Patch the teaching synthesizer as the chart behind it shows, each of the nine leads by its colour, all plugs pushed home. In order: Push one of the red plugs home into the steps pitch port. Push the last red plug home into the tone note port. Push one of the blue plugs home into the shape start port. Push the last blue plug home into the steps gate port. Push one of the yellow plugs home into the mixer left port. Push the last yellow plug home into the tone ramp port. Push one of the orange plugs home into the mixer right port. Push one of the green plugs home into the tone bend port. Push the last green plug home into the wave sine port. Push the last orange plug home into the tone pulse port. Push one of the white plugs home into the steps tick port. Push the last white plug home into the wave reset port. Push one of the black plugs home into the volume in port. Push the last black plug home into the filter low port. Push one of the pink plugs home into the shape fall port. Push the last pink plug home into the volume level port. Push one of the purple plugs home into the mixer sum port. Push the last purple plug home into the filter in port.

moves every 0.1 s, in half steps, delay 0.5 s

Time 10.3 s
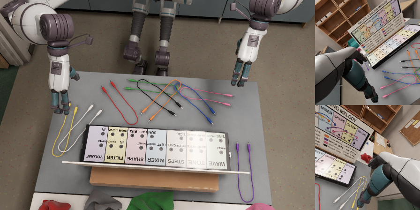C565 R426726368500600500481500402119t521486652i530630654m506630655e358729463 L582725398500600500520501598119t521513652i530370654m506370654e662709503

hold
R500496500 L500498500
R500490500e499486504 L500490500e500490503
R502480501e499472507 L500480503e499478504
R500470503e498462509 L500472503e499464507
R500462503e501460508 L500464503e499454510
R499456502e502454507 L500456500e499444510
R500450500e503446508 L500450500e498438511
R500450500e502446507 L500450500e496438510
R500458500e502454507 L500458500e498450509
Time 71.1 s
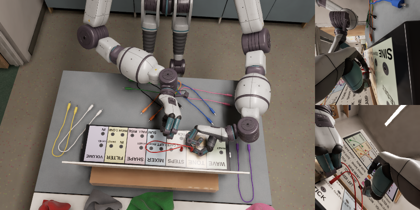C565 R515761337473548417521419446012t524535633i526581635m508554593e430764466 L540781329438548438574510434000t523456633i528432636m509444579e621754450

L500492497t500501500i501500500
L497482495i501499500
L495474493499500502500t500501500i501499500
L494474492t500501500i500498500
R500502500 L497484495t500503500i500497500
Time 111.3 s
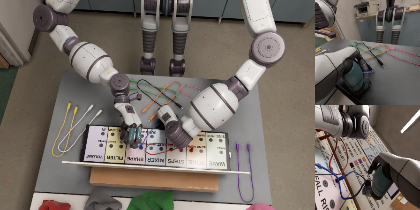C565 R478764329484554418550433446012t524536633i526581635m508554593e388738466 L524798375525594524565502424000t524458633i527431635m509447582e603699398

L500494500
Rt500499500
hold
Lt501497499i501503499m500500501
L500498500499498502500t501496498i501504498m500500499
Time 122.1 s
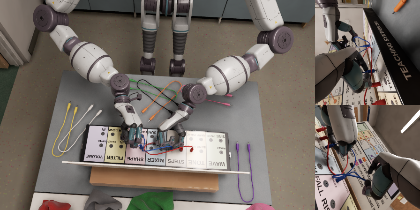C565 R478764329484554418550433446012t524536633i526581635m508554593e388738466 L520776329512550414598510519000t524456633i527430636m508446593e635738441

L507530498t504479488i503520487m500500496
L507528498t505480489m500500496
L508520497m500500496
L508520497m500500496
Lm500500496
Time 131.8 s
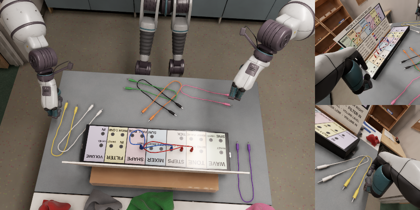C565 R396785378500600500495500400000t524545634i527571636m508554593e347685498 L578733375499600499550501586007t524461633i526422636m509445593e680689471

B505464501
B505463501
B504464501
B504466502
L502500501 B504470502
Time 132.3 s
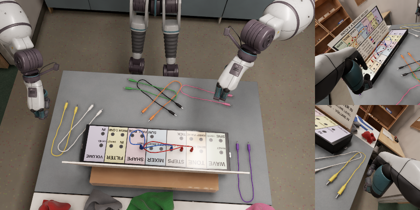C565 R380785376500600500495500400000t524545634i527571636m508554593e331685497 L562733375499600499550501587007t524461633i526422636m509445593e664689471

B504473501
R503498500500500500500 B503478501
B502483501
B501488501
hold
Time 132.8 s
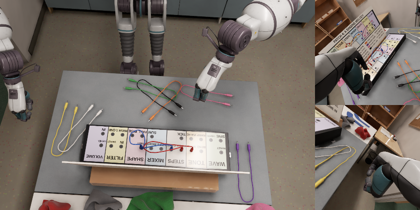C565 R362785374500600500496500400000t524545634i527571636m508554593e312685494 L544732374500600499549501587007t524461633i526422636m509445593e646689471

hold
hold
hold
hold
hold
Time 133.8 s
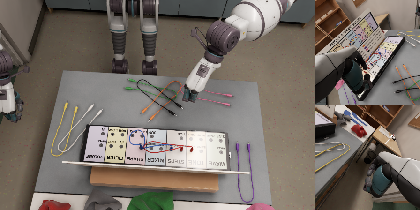C565 R354785373500600500496500400000t524545634i527571636m508554593e304685493 L537733373499600499549501587007t524461633i526422636m509445593e638689471

R520504502501484493500t500493499i499507499 L506520484488492505500
R531504501501476487500t500491500i499509500 L507528477482486508500
R538504499500470484500 L509536471475482510500
R542506497500468484500 L512542465469480508500
R542506497503466484500t500499500 L512546465468480506500
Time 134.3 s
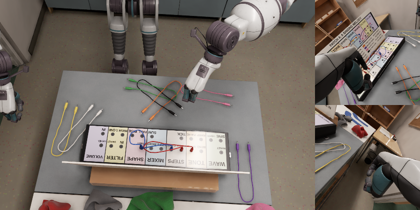C565 R355785373501600500499500400000t524544634i527572635m508554593e304685493 L537733372498600497548503588007t524461633i526422636m509445593e638689471

R544506496505466483500 L509548465468480503500
R545506494505466483500 L508548464466478502500
R544508496506466484500 L508548464466478502500
R546506496507464483500 L508548464466478502500
R548506497509464484500 L508548464466476499500
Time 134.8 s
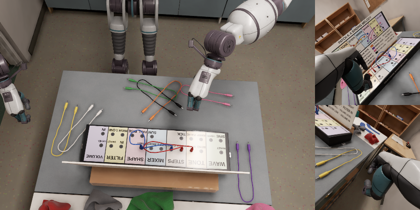C565 R366787374513599504526500403012t524536634i526581635m508554593e305686490 L539743363493597475533526591007t524461633i526422636m509445593e639693477

R548506497509464484500 L506548463467474498500
R548508497510466485500 L505548464467474495500
R546508496512466486500 L503546466468474494500
R548508494512464489500 L504544469471474491500
R548508494512464489500 L503538473475474489500e413596514
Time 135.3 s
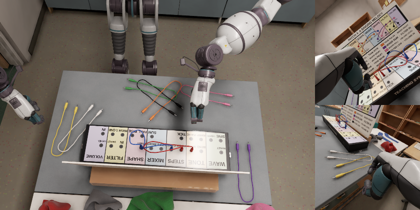C565 R377788373523596514552499415012t524536633i526581635m508554593e307691484 L542753354497587451516549586007t524461633i526422636m509445593e633709482

R548508494515466489500e543534434 L500530479481476488500e422576506
R549508495516466490500 L498520485485482490500e442552502
R549506495515464492500 L498514490490488494500
R551510497514464493500
R549508495515466495500
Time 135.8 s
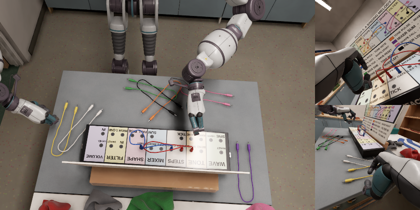C565 R391790373527591532579498439012t524536633i526581635m508554593e317705469 L544764343517569430500571570007t524461633i526422636m509445593e610745489

R546506496514468496500
R541506496513472498500
R528506498511480499500
R515504498506488500500
R506502500503494500500
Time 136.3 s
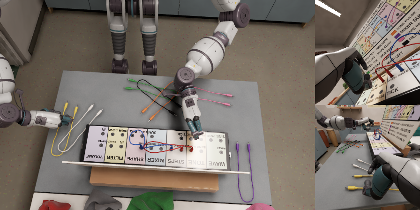C565 R403791373522584550593497464012t524536633i526581635m508554593e328712454 L544767340527563427497576565007t524461633i526422636m509445593e601753489

hold
hold
hold
R502504507
R504512517500498500500
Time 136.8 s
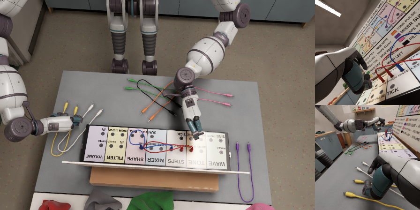C565 R410792373513579560598497482012t524536633i526581635m508554593e340717441 L544767340527563427497576565007t524461633i526422636m509445593e601753489

R506522532500494500500
R508530542499494502500e488504516
R507528541499494502500
R506522529500496500500
R506520521
R504522514500498500500
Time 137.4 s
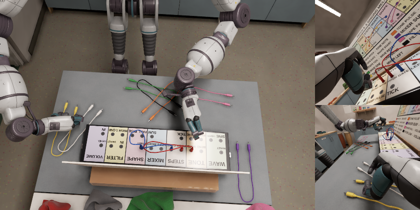C565 R411793375513579561598498483012t524536633i526581635m508554593e340718442 L544767340527563427497576565007t524461633i526422636m509445593e601753489

R500520506
R500516500
hold
R500514503
Rt497499501
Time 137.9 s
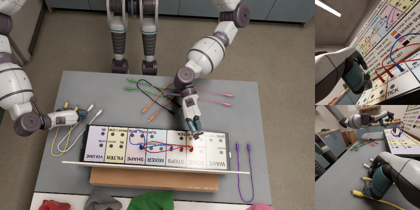C565 R412801384509579561599498487012t524536633i526581635m508554593e338720446 L544767340527563427497576565007t524461633i526422636m509445593e601753489

hold
Rt496499502i499501501
R500512503t497502501i500498501
R500510503t498504501i500496501
R500510503
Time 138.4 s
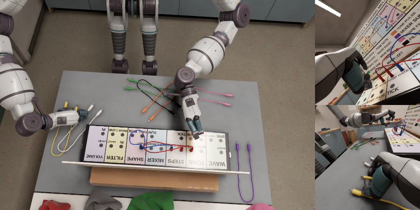C565 R412802384509579560599498488011t526536632i526581635m508554593e339720445 L544767341527563427497576565007t524461633i526422636m509445593e601753489

Ri500495500
Ri500495500
Rt498502500
Rt497502500i500496500
Rt497503501i500496501
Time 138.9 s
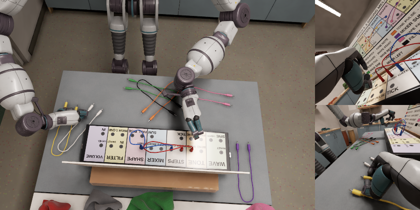C565 R412802384509579560599499488008t526537633i526578635m508554593e339720445 L544767341527563427497576565007t524461633i526422636m509445593e601753489

Rt497503501i500496501
Rt498504501i501496501
Rt498500500i500499500
Rt498503499i501497498m500500499
R502508501t498506498i501494497m500499496
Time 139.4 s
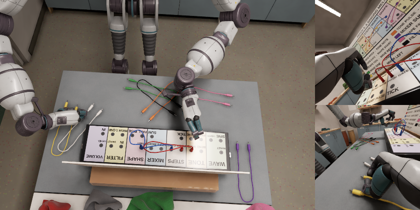C565 R412802384509579560599498488003t527540632i527572635m508554593e339720446 L544767340527563427497576565007t524461633i526422636m509445593e601753489

R502502501t498507498
R502496501i501494497m500500496
R500492500m500500496
R500486500i501495497m500500496
R500482500t500504499i500496499m500500496
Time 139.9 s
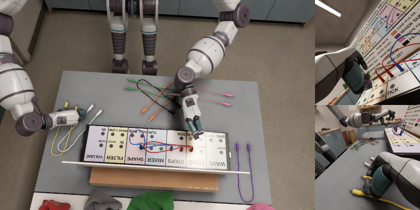C565 R412802384509579560599498488000t527542633i528569635m508554592e339720446 L544767340527563427497576565007t524461633i526422636m509445593e601753489

R500476500t500503499i500497499m500500496
R500462500m500501497
R500454500e483476501
R500460500
R499476502503500500500
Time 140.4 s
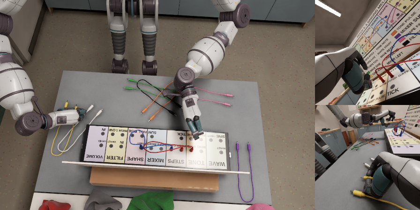C565 R412799384509579561599498488000t524543633i528568635m508554585e338719446 L544767340527563427497576565007t524461633i526422636m509445593e601753489

R499490502
R500498500
hold
hold
R500488500t501504498i501496498m500500501
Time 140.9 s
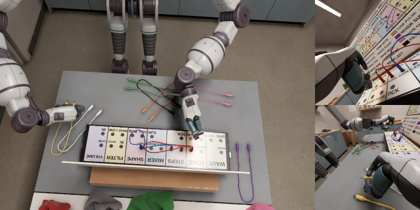C565 R412790384509579560599498488000t524542633i527568636m508555582e334715447 L544767340527563427497576565007t524461633i526422636m509445593e601753489

R498470499498500499500t501505498m500500499
R498444496497500500500i501495497m500501498
R498422496496498502500m500501497
R497402495494498500500e473456503
R495392496t501506498e472450505
R497388495497500500500t501507497i501493497e476454503
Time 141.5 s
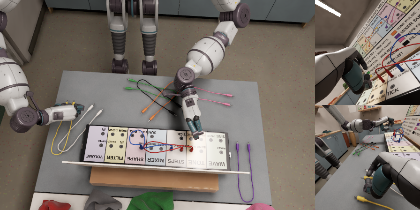C565 R412788384509578561599498488000t524542633i527568636m508555582e334715446 L544767340527563427497576565007t524461633i526422636m509445593e601753489

R497388495496498499500t501508497e480458501
R497388495496498499500i502492496e483458498
R498388496497498500500t501510496i502491495e484458497
R503388497494498500500t501511495i502490494m500500499e488460495
R506388500494498500500e490462496
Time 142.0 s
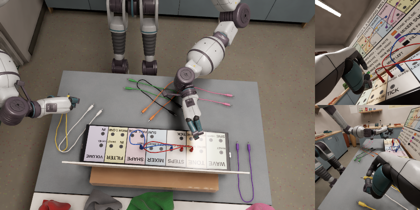C565 R411763383508581558599498489000t524543633i527568636m508556579e327703448 L544767340527563427497576565007t524461633i526422636m509445593e601753489

R511386502494498500500t501509496i501491495e492460493
R516390503493498499500t501508496i501492495e494462492
R522392509490498499500t501509496i502491495
R525394511490498499500t501508497i502492496
R529404515490496499500t501507497i501493496
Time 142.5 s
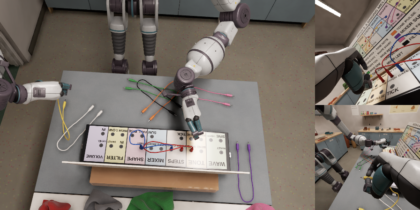C565 R411734382506585553600498491000t524543634i528568636m508556579e323692447 L544767340527563427497576565007t524461633i526422636m509445593e601753489

R531416516489496501500t501508496i501492495
R535428518489498501500t501507497i501493496e502470486
R539438519490498499500t501505498i501495498e503472487
R542450521490496499500
R545458524490496499500i501495497
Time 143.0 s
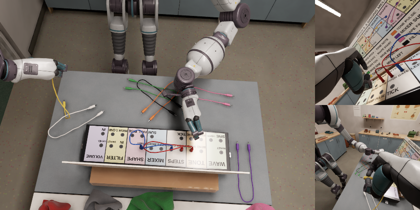C565 R415707383506589546600498492000t524543634i528568636m508556578e322684445 L544767340527563427497576565007t524461633i526422636m509445593e601753489

R551472526490498499500
R557480529487498499500
R563492531486496498500
R566502531486496498500
R563512526487496499500t501506497i501494497e513500482
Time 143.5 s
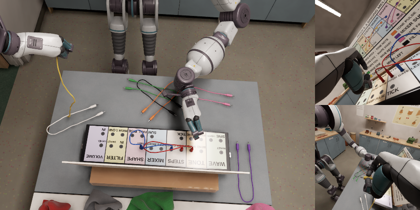C565 R426688389503593535600498496000t524543634i527568636m508556578e324676441 L544767340527563427497576565007t524461633i526422636m509445593e601753489

R556516518486496498500t501507496i501493496
R556522506484496497500t501508496i501492496
R555528498483496498500t501509496i502491495
R553532491480496498500t501510496
R550536483479496497500t501511495i502490494
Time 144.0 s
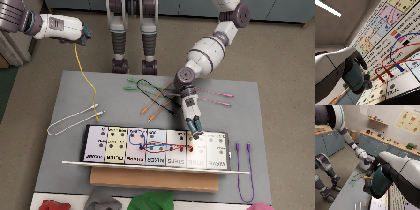C565 R442685396502597524600498500000t524543634i528568636m508556578e327676435 L544767340527563427497576565007t524461633i526422636m509445593e601753489

R548542473479496497500
R544548465479494497500e523520480
R548556454473494497500
R550564443469494496500
R554570438467492495500
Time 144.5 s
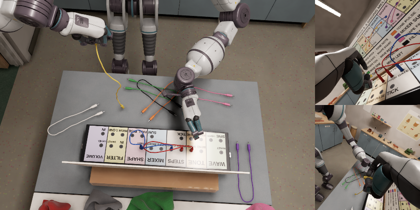C565 R457692396503600509600497504000t524543634i528568636m508556578e334679429 L544767340527563427497576565007t524461633i526422636m509445593e601753489

R555572437467492495500
R555572437466492494500
R554572438466494494500
R553572437467494492500e531546492
R553572437467492492500
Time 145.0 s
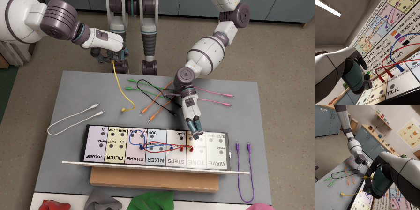C565 R470707383505599486599496511000t524543634i527568636m508556578e342687423 L544767340527563427497576565007t524461633i526422636m509445593e601753489

R554574436467492492500
R554576436467494492500
R553576437465494491500
R553576437465492491500
R551574436468492491500
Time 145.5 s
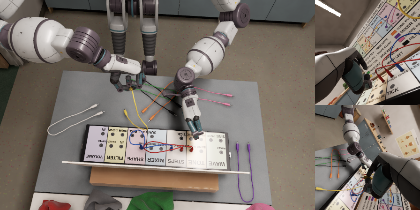C565 R485725366513591460598495519000t524543634i527568636m508556578e352699419 L544767340527563427497576565007t524461633i526422636m509445593e601753489

R550574437468494491500
R543572445471496491500
R537570455475496492500
R526564464481496494500
R518566473486498495500
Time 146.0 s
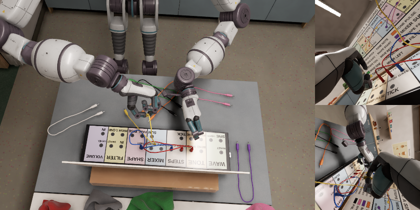C565 R501744348523575437596494527000t524543634i527568636m508556578e363714419 L544767340527563427497576565007t524461633i526422636m509445593e601753489

R510568482490498496500
R505572491
R500556494t501509496i502491495
R498540499t500506497i501494497
R497520500t500505498i501495498
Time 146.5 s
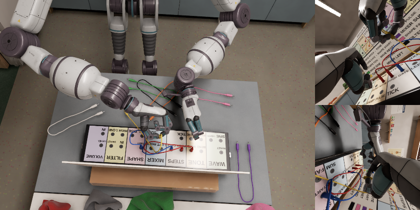C565 R512760335530559425594493533000t524543634i527568636m508556578e373724420 L544767340527563427497576565007t524461633i526422636m509445593e601753489

hold
Ri501495497
R500502500
hold
hold
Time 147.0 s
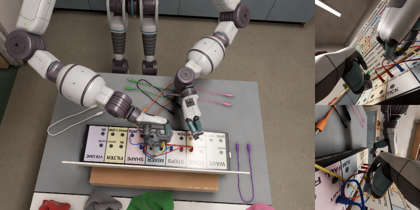C565 R513774333532556423594493534000t524543634i528568636m508556578e375727421 L544767340527563427497576565007t524461633i526422636m509445593e601753489

R500506500501500496500
R498512499504500493500
R498518499504500493500
R498518496
R500520497500500497500
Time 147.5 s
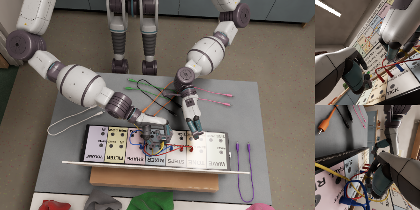C565 R513775333532556423594493534000t523543634i527568636m508556578e375727421 L544767340527563427497576565007t524461633i526422636m509445593e601753489

R501514498
hold
R499504502
Rt501507497i501493497
Rt502506497i501494497
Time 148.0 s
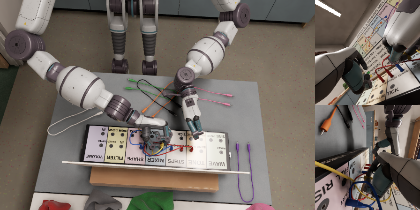C565 R513778333534556424594488533000t523543634i527568636m508556578e375726420 L544767340527563427497576565007t524461633i526422636m509445593e601753489

Rt502507497i502493496
R498502499t502510495i502490494m500500501
R497504497t502512494i502488493
R497508497t502514493i502487492
R497512497t503515493i503485492
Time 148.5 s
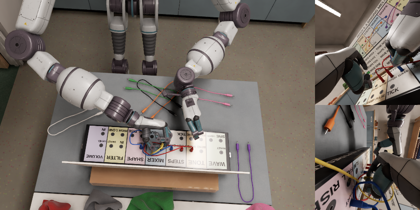C565 R513780333534555424593487533000t523543634i527568636m508556578e375725420 L544767340527563427497576565007t524461633i526422636m509445593e601753489

R498512499m500500499
hold
Ri503485491
hold
hold
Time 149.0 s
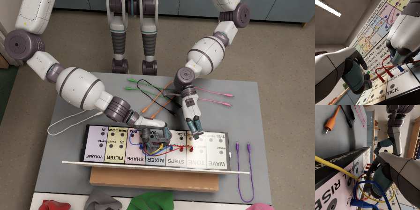C565 R513780333535555424593487533000t523543633i527568636m508556579e375725419 L544767340527563427497576565007t524461633i526422636m509445593e601753489

Rt503513494i503487492m500500502
R500502500t502506497i501496496m500499507
R501498498t501499499i499505498m500499511
R500492497t500497500i497508499m500501509
R501484496t500496500i498508500m500500507
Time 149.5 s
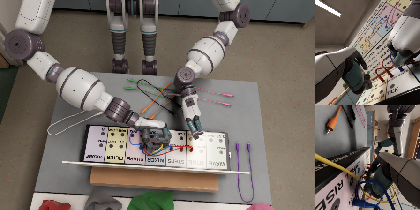C565 R513781333535555424593487533000t523544633i527568636m508556578e375725419 L544767340527563427497576565007t524461633i526422636m509445593e601753489

R502480494
R501486496t500499500i499501500
Ri500499500m500500501
hold
hold
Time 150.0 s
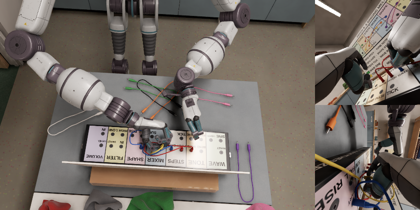C565 R513781332534556424593487533001t524543633i527573635m508555589e375725419 L544767340527563427497576565007t524461633i526422636m509445593e601753489

hold
R501500498t500504500i500496500
Rt500505500i500495500
Ri500495500
R500500500t500503500i500495500
Rt500498500i500495500
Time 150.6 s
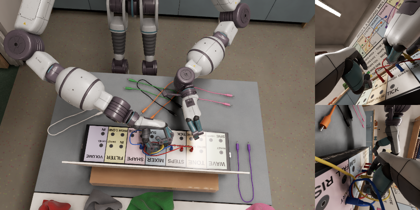C565 R513778331534556424593487533005t524540633i526576635m509555593e375724418 L544767340527563427497576565007t524461633i526422636m509445593e601753489

Rt501503498i501496498
Rt502511495i502489494m500500497
Rt503518491i504484490m500499496
Rt503520489i504483489m500500496
Rt504522488i504482489m500500496
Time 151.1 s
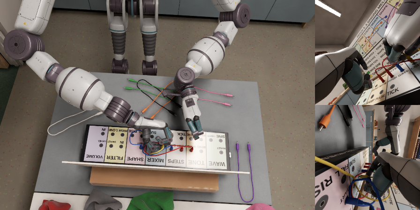C565 R513778331534556424593487533000t524544633i527570636m509555593e375723418 L544767340527563427497576565007t524461633i526422636m509445593e601753489

Rm500500496
R500504500t504522487i504481488m500500496
R498510499m500500496
R497516497t505522487m500500496
R494524498
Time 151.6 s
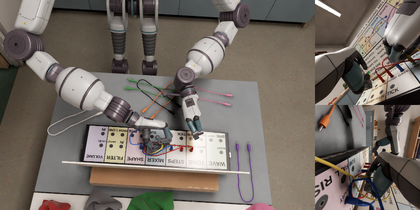C565 R513778331534556424593487533000t523545633i528568635m509554588e375723418 L544767340527563427497576565007t524461633i526422636m509445593e601753489

R493530496i504480488m500501497
R491530498
hold
hold
R496512499499500502500i504481488 L500496500502502501500
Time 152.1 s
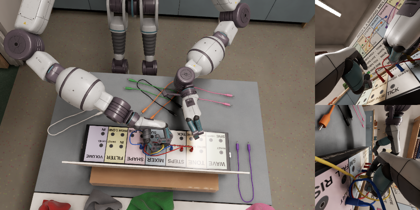C565 R513778331535555424593487533000t522547633i528568635m509554582e375723418 L544767341527563427497576565007t524461633i526422636m509445593e601753489

R500502500t504514492i502488493m500500503 L500490503505508504500
R500500500t503501498i500501498m500500507 L501482508510514506500
R499500502t502493501i499509501m500499513 L502474515516518509500
R496492507t502491501i499510501m500499510 L500464524520522510500
R494480516t502492501i499509502 L499458531525526511500e590396486
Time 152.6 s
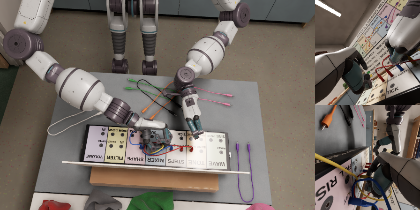C565 R513779331535555424593486533000t522547633i528568635m509555579e375722417 L544767341527563427497576565007t524461633i526422636m509445593e601753489

R490466523t500497500i499503501 L498454536527526508500e592378477
R489460530 L497454537530526505500
R484452531501502498500i500499500 L494454537534524503500
R478452531503504500500i500499499 L494454537536524502500
R471456530506508502500 L494454537534524501500
